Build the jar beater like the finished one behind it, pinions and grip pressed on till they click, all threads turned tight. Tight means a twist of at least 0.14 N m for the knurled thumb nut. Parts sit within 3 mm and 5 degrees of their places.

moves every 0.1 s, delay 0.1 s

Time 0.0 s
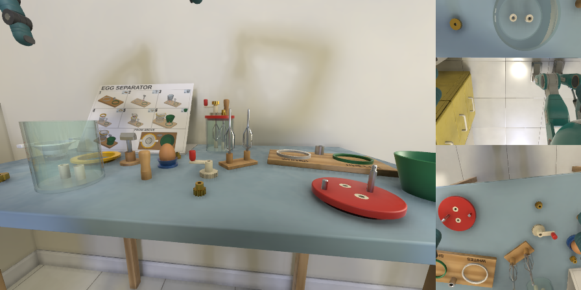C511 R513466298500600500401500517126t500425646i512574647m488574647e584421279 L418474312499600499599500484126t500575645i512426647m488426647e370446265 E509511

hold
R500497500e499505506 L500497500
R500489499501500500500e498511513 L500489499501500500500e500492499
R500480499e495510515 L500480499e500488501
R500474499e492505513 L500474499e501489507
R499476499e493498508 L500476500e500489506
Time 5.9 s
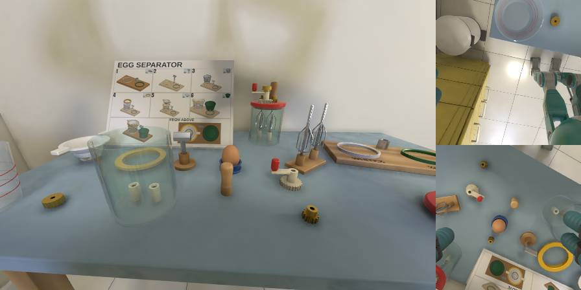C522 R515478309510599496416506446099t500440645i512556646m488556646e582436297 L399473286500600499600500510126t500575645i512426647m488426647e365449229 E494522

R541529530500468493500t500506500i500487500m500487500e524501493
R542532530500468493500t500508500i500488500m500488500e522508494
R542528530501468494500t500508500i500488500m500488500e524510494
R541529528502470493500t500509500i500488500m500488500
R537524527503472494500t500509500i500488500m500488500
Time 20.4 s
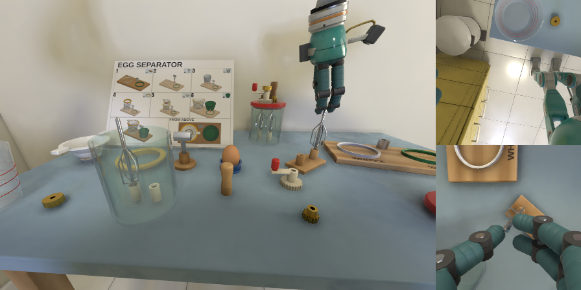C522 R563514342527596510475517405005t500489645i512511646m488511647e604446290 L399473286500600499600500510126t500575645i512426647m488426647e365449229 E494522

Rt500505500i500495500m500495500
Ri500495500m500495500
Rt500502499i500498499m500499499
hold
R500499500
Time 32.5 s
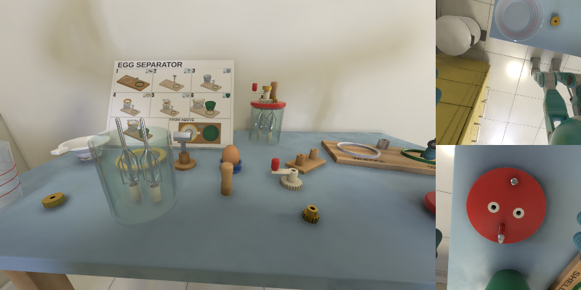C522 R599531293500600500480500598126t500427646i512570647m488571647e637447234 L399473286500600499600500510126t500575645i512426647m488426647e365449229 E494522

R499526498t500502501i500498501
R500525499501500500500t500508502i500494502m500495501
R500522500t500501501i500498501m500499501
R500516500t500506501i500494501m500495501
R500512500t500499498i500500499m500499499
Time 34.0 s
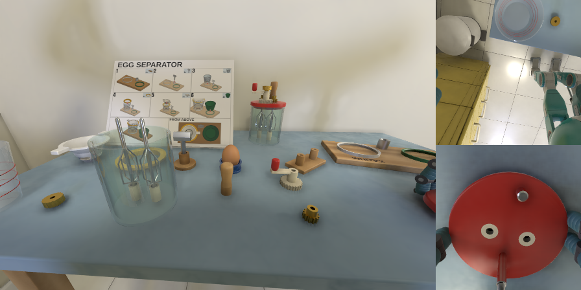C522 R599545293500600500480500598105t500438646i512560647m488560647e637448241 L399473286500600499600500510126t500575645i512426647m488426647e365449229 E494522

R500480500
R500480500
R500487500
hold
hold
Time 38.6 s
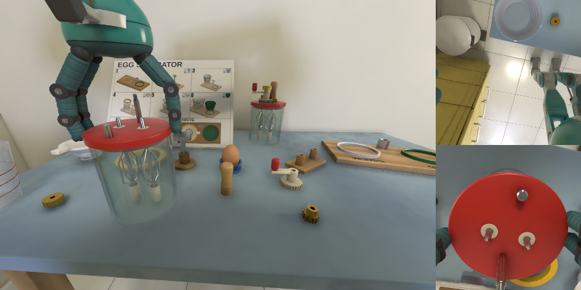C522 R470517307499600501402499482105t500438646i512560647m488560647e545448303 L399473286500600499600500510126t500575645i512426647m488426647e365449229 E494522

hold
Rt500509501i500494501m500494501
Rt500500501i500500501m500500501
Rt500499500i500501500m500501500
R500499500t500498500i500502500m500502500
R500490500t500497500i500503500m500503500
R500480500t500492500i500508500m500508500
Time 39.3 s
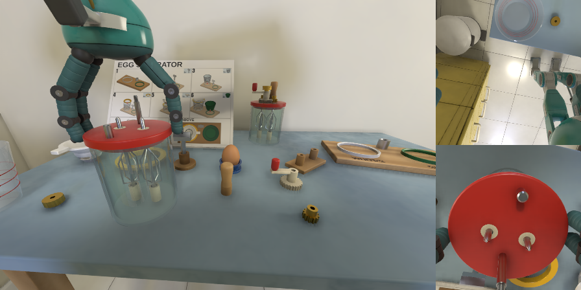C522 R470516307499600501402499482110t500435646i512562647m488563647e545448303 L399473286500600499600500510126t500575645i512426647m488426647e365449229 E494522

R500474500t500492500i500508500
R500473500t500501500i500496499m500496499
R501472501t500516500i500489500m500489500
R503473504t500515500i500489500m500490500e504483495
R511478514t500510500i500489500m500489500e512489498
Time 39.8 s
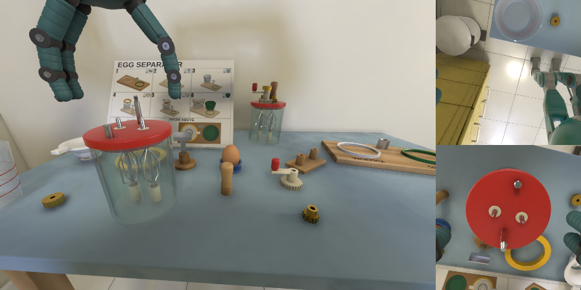C522 R471502307499600501402499482105t500439646i512561647m488561647e545442302 L399473286500600499600500510126t500575645i512426647m488426647e365449229 E494522

R521486524500500501500t500504500i500489500m500489500e521497502
R530498534499500501500t500503500i500489500m500490500e528505505
R534508540499500501500t500504500i500489500m500489500e529511506
R536517542499500501500t500507500i500489500m500489500e529515506
R534520541500500502500t500508500i500489500m500489500e528514504
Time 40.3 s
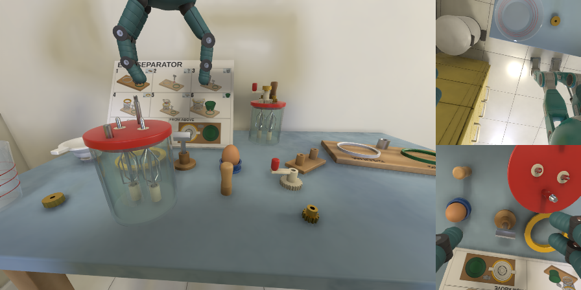C522 R485500323497600500402497482081t500447646i512545647m488545647e557441303 L399473286500600499600500510126t500575645i512426647m488426647e365449229 E494522

R533525539t500509500i500488500m500489500
R532528538500500501500t500509500i500488500m500488500
R531531536t500508500i500495500m500495500
R529535534500501501500t500510499i500495499m500494499
R526538531t500511499
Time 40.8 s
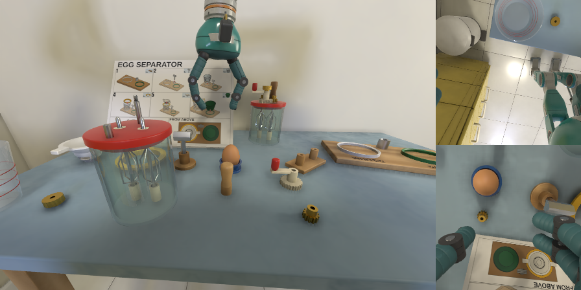C522 R503515344495600500402495482054t500460646i512531647m488531647e569451305 L399473286500600499600500510126t500575645i512426647m488426647e365448229 E494522

R521539526500500501500t500502499i500496499m500496499e504521502
R513535516t500505499i500493499m500493499
R507527508t500501500i500500501m500500501
R502515503t500507499i500498500m500497500
Rt500502501i500503501m500502501
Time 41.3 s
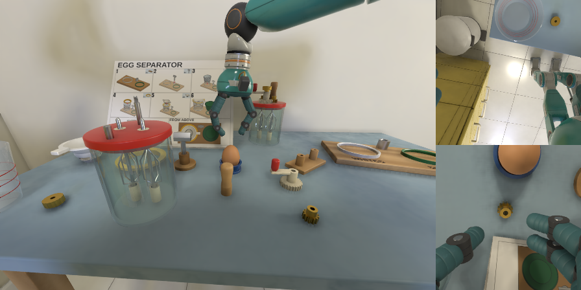C522 R511533353494600499402494482040t500468645i512526646m488526646e571463306 L399473286500600499600500510126t500575645i512426647m488426647e365449229 E494522

Rt500503500i500498500m500498500
Rt500500501i500502500m500502500
R500501500t500503500i500496500m500496500
R501509499t500504500i500495500m500495500
R502517498t500505500
R501520499t500505500i500496500m500496500
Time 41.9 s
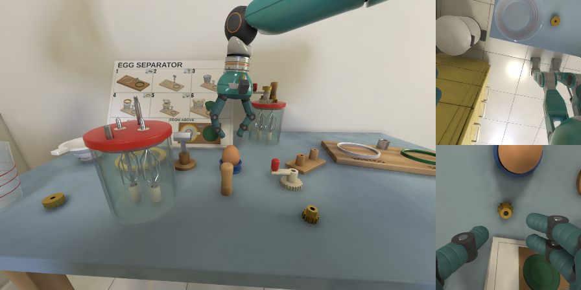C522 R511534353494600499402494483033t500473645i512524647m488524647e571464306 L399473286500600499600500510126t500575645i512426647m488426647e365449229 E494522

R500518500t500504500i500497500
R500511499t500502500m500498500
Rt500506498i500494498m500494498
Rt500502499i500498499m500498499
Rt500507498i500495499m500495499
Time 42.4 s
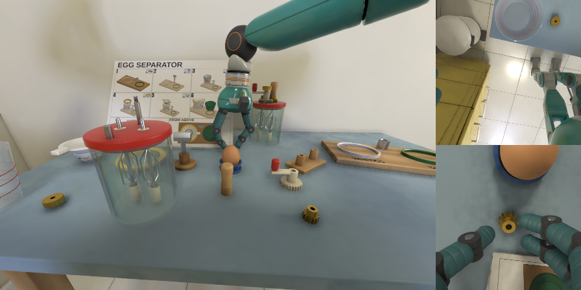C522 R512541353494600499402494483022t500479645i512518646m488518646e571468306 L399473286500600499600500510126t500575645i512426647m488426647e365449229 E494522

R500501501t500498501i500503501m500503501
R500505501i500503501m500503501
R500509500
R500509500t500499501
R500508500t500503500i500497500m500496500
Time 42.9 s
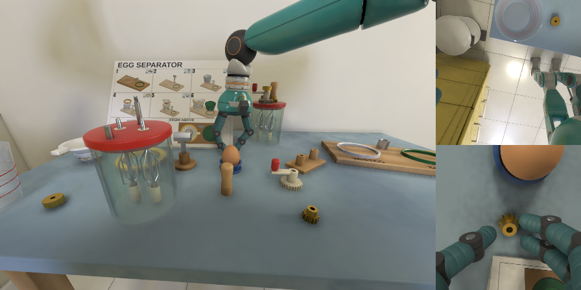C522 R512544353494600499402494482022t500480645i512519646m488519646e571469306 L399473286500600499600500510126t500575645i512426647m488426647e365449229 E494522

R500505500t500504500i500496500
Rt500505500i500496500m500495500
Rt500504500i500496500m500495500
Rt500504500i500496500m500496500
Rt500504500i500496500m500496500
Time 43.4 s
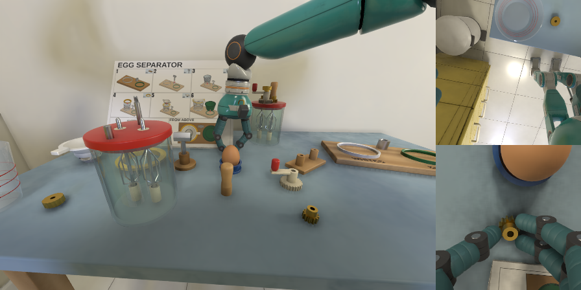C522 R512546353494600499402494482011t500485645i512514646m488513646e570470306 L399473286500600499600500510126t500575645i512426647m488426647e365449229 E494522

Rt500500501i500501500m500499500
R500498500t500504499i500497499m500496499
R500496500t500510496i500493497m500492497
R500490500t500515493i500488496m500489495
R500484500i500489496e501488500
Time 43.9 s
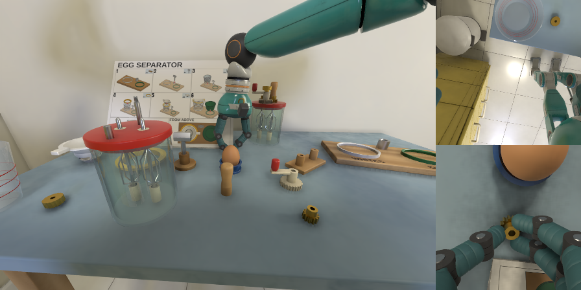C522 R512544353494600499402494482003t500490645i512511646m488508646e571470306 L399473286500600499600500510126t500575645i512426647m488426647e365449229 E494522

R500480500i500488495m500491496
R500480500t500510495i500487494
R500488500i500486494m500496499
R500496500
hold
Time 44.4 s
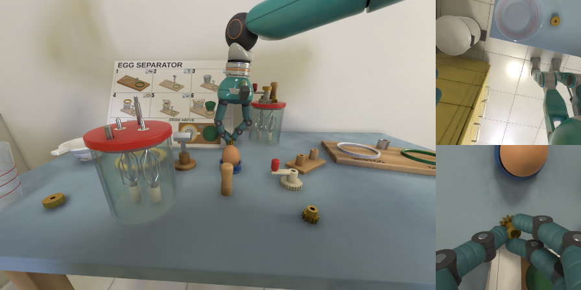C522 R512536353494600499402494483000t500492644i512512646m488504644e571465306 L399473286500600499600500510126t500575645i512426647m488426647e365449229 E494522

hold
R499486498500499500500
R496472494500498500500
R489461486500496500500
R482458477500493501500e499475498
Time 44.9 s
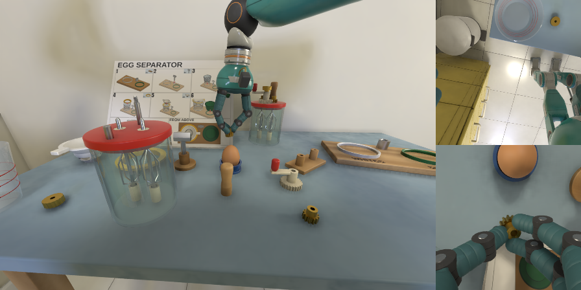C522 R510528351494600499402494480000t500492644i512512646m488504644e572462306 L399473286500600499600500510126t500575645i512426647m488426647e365449229 E494522

R476457469500491501500i500485494m500498500e497474497
R474462464500489501500e495478497
R470466461500488502500e492480497
R469472459499488502500
R467476457499487502500t500509496i500485493
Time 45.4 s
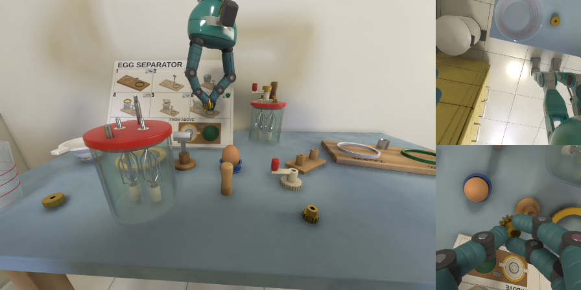C522 R496507333491600499408491462000t500492644i512511647m488504644e570449304 L399473286500600499600500510126t500575645i512426647m488426647e365448229 E494522

R466481456499486502500i500486494m500499500
R466489456499486502500t500508497
R469498459499488502500i500488494m500500501e479495499
R478508471500491501500t500507497i500488495m500501501e485501500
R488514483500495501500t500506497i500489495m500502501e491505501
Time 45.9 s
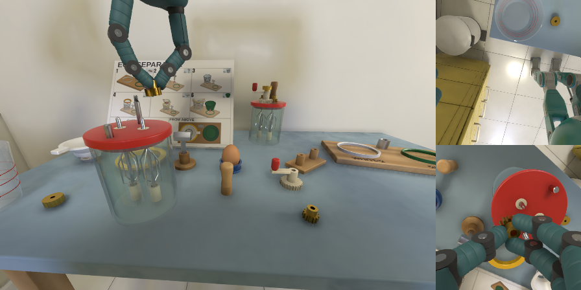C522 R478501310489599495420488441000t500491644i512511646m488504645e560444304 L399473286500600499600500510126t500575645i512426647m488426647e365449229 E494522

R495512493t500505498i500490496m500503501e496507502
Rt500504498i500491496e499503501
Rt500503499i500492497m500504502
R499498500
R500501500499499501500
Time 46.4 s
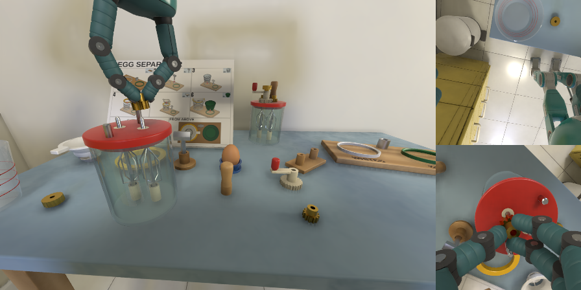C522 R476504307488599495422488439001t500490645i512511646m488505645e557446304 L399473286500600499600500510126t500575645i512426647m488426647e365449229 E494522

R500504500498499505500m500503501
R500507501497500508500t500503499i500493497m500504501
R501508500498501506500t500502499i500494497
R501507500
R500505500i500494498m500503501
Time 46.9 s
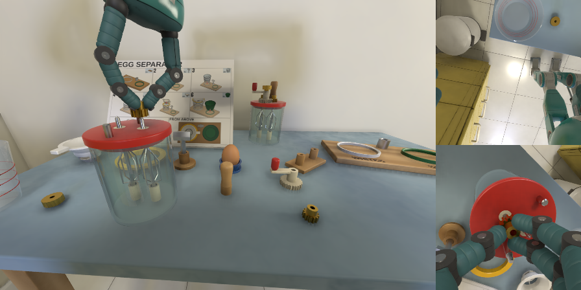C522 R476507307480598492423479439002t500490645i512511646m488506646e561450305 L399473286500600499600500510126t500575645i512426647m488426647e365448229 E494522

Rt500504499i500492497m500501501
R500500500t500506498i500490496m500499500
hold
R500500500t500504498i500492497m500501500
R500505500t500503499i500493498m500502501
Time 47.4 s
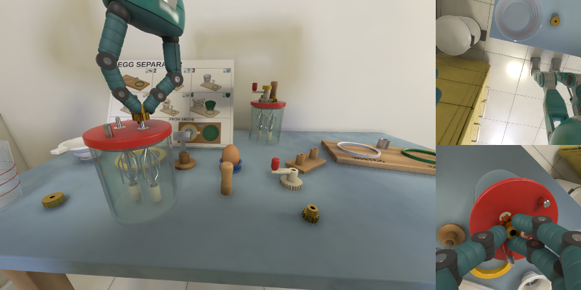C522 R476508307480598492423479439001t500490645i512511646m488506646e562451305 L399473286500600499600500510126t500575645i512426647m488426647e365448229 E494522

R500510500t500502499i500494498m500503501
R500512500
R500511500t500501500i500495498
R500513499
R501516500t500502499i500493497m500501501
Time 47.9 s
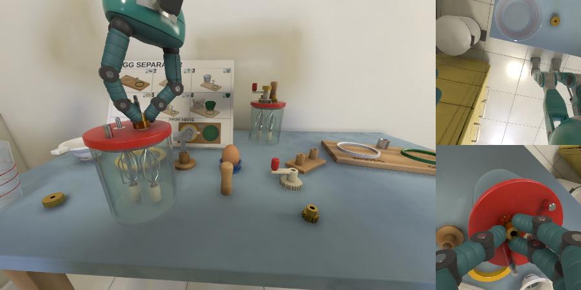C522 R475511308479597492423479439002t500490645i512511647m488507645e562453306 L399473286500600499600500510126t500575645i512426647m488426647e365449229 E494522

R501516500t500503498i500495498m500499500
hold
hold
Ri500496499
hold
R501516500
R501518500
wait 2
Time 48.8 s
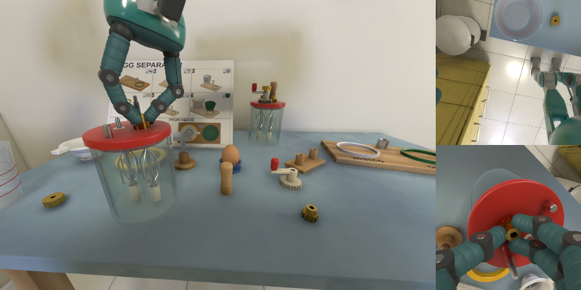C522 R475512308478597493424478439002t500490644i512511646m488507644e562454306 L399473286500600499600501510126t500575645i512426647m488426647e365449230 E494522

R501509500
R501501500e498496499
R501497500e498494499
R500494500i500495498e499495499
R500494500t500505499i500494498m500498500e499496499
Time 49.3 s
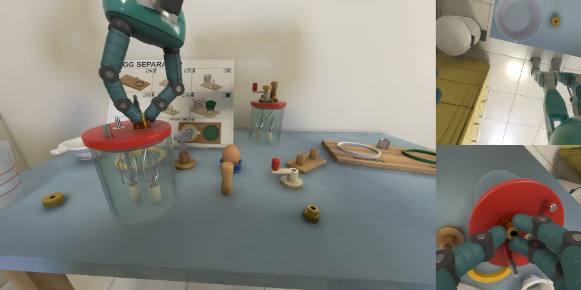C522 R476511307480598492423479439002t500490644i512512647m488507645e562452306 L399473286500600499600500510126t500575645i512426647m488426647e365448229 E494522

Rt500506498m500497499
Ri500493498
Rt500507497i500492497m500496498
Rt500508497i500491496m500495498
R500501500t500509496m500495498
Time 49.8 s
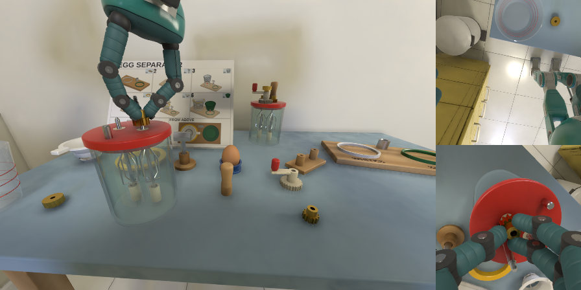C522 R476510307480598492423479439001t500491644i512512647m488506645e562451305 L399473286500600499600500510126t500575645i512426647m488426647e365449229 E494522

R500504500t500509496i500490496m500494498
R500506500t500506498i500493498m500497499
Rt500501500i500499500m500499500
Rt500499500i500501500m500502500
Rt500497500i500503500m500503500
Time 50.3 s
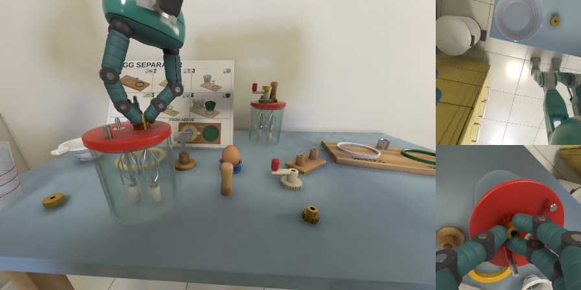C522 R476512307480598492423479439001t500491645i512512648m488506645e562452305 L399473286500600499600500510126t500575645i512426647m488426647e365449229 E494522

R501497500t500500499i500499499m500500499
R501488500t500499500i500500499m500501500
R506482499500501500500t500492500i500507499m500511501
R518485497500503499500t500482501i500517499m500523501
R531493496500505498500i500518499m500526501
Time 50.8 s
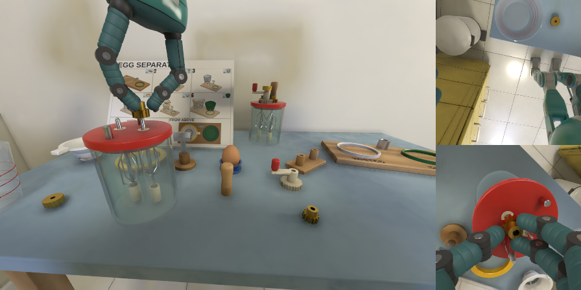C522 R478507307480598493422479440013t500485645i512518647m488512645e563450305 L399473286500600499600500510126t500575645i512426647m488426647e365449229 E494522

R543502494500508497500i500515499m500522500e537493494
R550510492501510496500i500509498m500514499e543494491
R552514492501510496500i500504499e544499489
R552517492500509496500t500499500i500497500m500501500e544502487
R551520493499509495500i500493501m500496500e541505486
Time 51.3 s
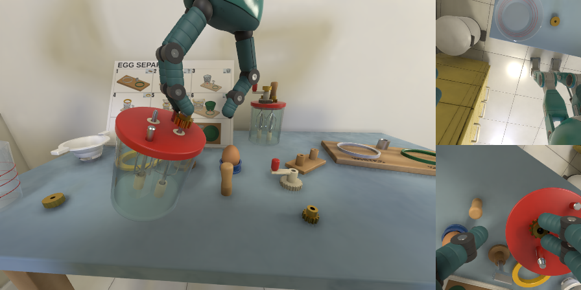C522 R502510303485599497413485453049t500472645i512536645m488539645e583447301 L399473286500600499600500510126t500575645i512426647m488426647e365448229 E494522

R550521493500509495500i500493501m500493501e539506484
R549524493500509496500i500495501m500491501e538506481
R546526493499509497500m500492501
R542528494499508496500
R534530495500507497500
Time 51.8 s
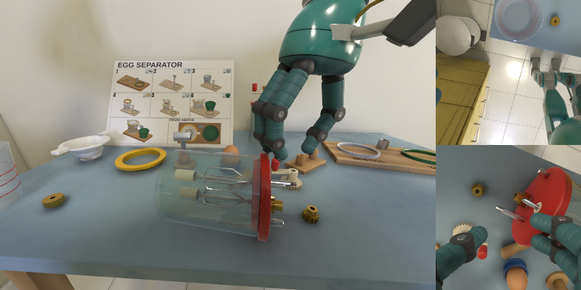C522 R529522299491600498405491469040t500471645i512528647m488528646e605451291 L399473286500600499600500510126t500575645i512426647m488426647e365449229 E494522

R523527497500505498500
R512519498
R504509499
hold
hold
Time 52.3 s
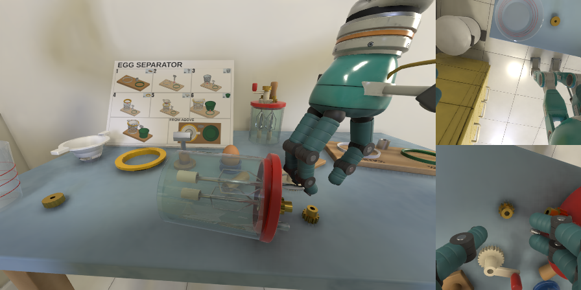C522 R538533297494600498404493475040t500471645i512528647m488528647e613455286 L399473286500600499600500510126t500575645i512426647m488426647e365449229 E494522

hold
hold
R500509500t500504500i500496500m500496500
R500518500500500499500t500505500i500495500m500495500
R500521499i500495500m500495500
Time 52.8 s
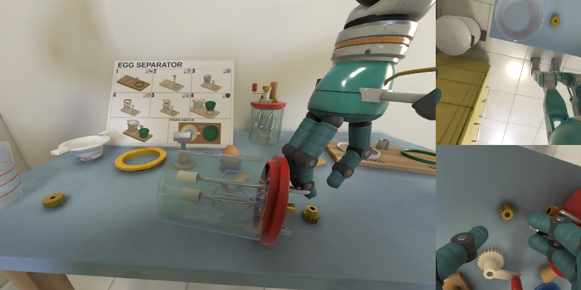C522 R538535297494600498404494474036t500473645i512526647m488526647e612456286 L399473286500600499600500510126t500575645i512426647m488426647e365449229 E494522

R500519499t500505500i500495500m500496500
R500514498t500502500i500498500m500502501
Rt500504499i500496499m500500501
Rt500509497i500491497m500497499
Rt500514495i500487496m500493498
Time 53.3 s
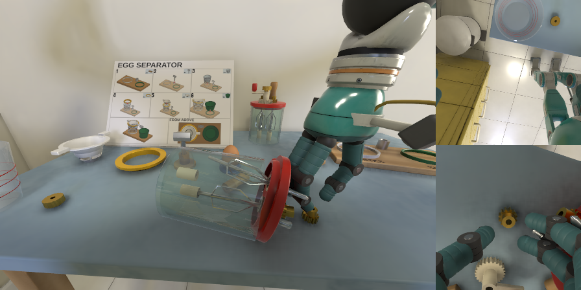C522 R538540298493600499403493475023t500479645i512524647m488515645e612460287 L399473286500600499600500510126t500575645i512426647m488426647e365449229 E494522

Rt500512496i500487496m500493498
R501504499t500494503i500499501m500509504
R500504499m500514505
R500507499i500507503m500516505e496500503
R499511500m500514503
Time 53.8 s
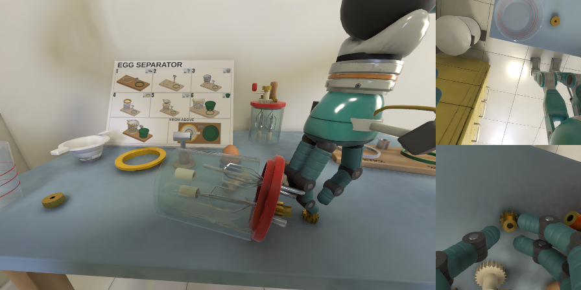C522 R538542297494600498403494475017t500482645i512518646m488514646e612460288 L399473286500600499600500510126t500575645i512426647m488426647e365449229 E494522

R499511500i500502501m500511502
R500510500t500505500i500495500m500498501
R500505500i500494500m500494500
Rt500505500i500493499m500492499
Rt500505500i500494500m500492499
